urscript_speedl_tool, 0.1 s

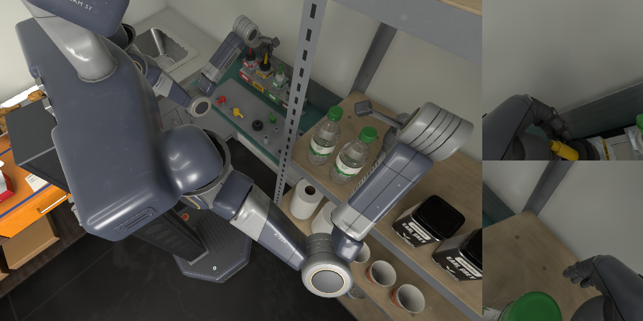R 315 513 309, 0 100 0, 58 0 81, 96, tips 15 -12 123, 21 106 124, 4 106 125, -13 107 122, -28 104 102. L 55 696 873, 1 100 2, -51 2 -86, 0, tips 9 -57 117, 23 -62 124, 7 -62 126, -10 -41 59, -21 -40 54. Base. Camera 1744, -6 87 49, 100 7 0

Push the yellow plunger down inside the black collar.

speedl(in_tool([0.000, 0.000, 0.000, 0.00, 0.00, 0.00]), a=5) # right
rq_move(0) # right
set_thumb([0.000, 0.000, 0.000]) # right
set_index([0.000, 0.000, 0.000]) # right
set_middle([0.000, 0.000, 0.000]) # right
set_ring([0.000, 0.000, 0.000]) # right
set_little([0.000, 0.000, 0.000]) # right
speedl(in_tool([0.000, 0.000, 0.000, 0.00, 0.00, 0.00]), a=5) # left
rq_move(255) # left
set_thumb([0.000, 0.000, 0.000]) # left
set_index([0.000, 0.000, 0.000]) # left
set_middle([0.000, 0.000, 0.000]) # left
set_ring([0.000, 0.000, 0.000]) # left
set_little([0.000, 0.000, 0.000]) # left
set_base([0.000, 0.000, 0.00])
